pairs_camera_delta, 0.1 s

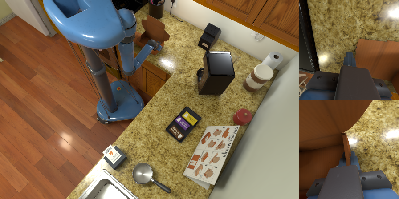R 99 -493 1838, 36 -9 93, 79 56 -25, 13. L -209 -695 1940, -15 34 93, 74 66 -12, 0. Base. Camera 1458, 2 -44 -90

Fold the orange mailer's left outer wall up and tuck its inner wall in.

R: position x=+0 y=+5 z=+13 rotation rx=-0.2 ry=-0.6 rz=+0.7 grip=-13 | L: position x=+6 y=+5 z=+11 rotation rx=-0.1 ry=-0.2 rz=+0.1 | base forward=+0 left=+0 turn_left=+0.0
